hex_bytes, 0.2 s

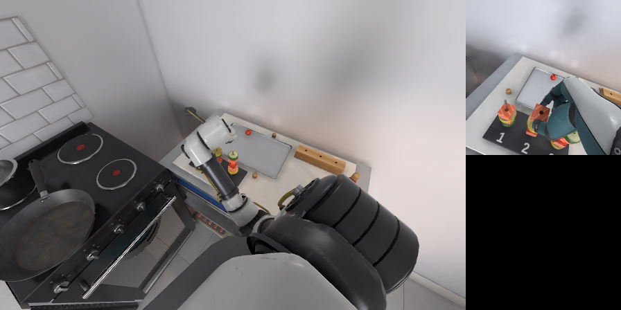R -67 495 478, -33 92 21, 53 0 85, 15, tips 15 25 125, 15 66 126, 7 45 66, -10 42 59, -22 40 54. Base. Head -43 50. Camera 689, 0 77 64, 100 0 0

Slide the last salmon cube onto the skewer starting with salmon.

7A98078D4800800800FFF800800800800800800800800800800800800800800800800800800800800
